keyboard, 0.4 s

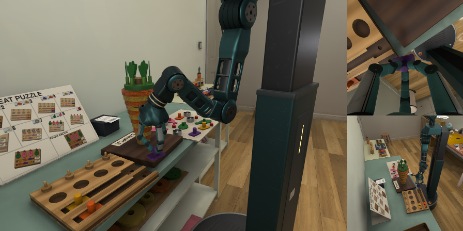R -71 325 665, 1 100 1, 100 -1 -8, 13, tips 0 -16 152, 12 7 152, -13 7 152. Base. Camera 1185, -1 30 95, 100 3 0

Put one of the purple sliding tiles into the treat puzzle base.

> a31 f22 s31 q15 x13 index 2 0 1 middle -1 -1 1
